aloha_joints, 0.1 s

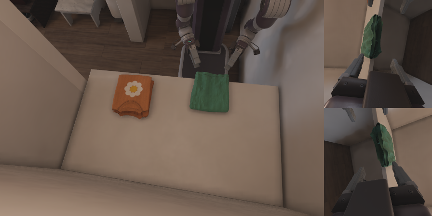R joints -13 58 85 61 -13 -96 -87, 372 -64 4, 85 43 -30, 33 0 94, 80. L joints 1 68 68 77 -26 -101 -96, 371 98 4, 86 -42 -30, -33 0 -94, 80. Torso joints 771. Base. Camera 952 -76 916, -32 -14 -94, -15 98 -9
[0.020, 1.180, 1.183, 1.340, -0.460, -1.771, -1.678, 0.85, -0.232, 1.011, 1.478, 1.073, -0.227, -1.675, -1.521, 0.85, 0.771, 0.000, 0.000, 0.000]

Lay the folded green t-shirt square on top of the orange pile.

[-0.012, 1.214, 1.177, 1.301, -0.423, -1.803, -1.670, 0.90, -0.246, 1.054, 1.470, 1.029, -0.203, -1.702, -1.525, 0.90, 0.771, 0.000, 0.000, 0.000]
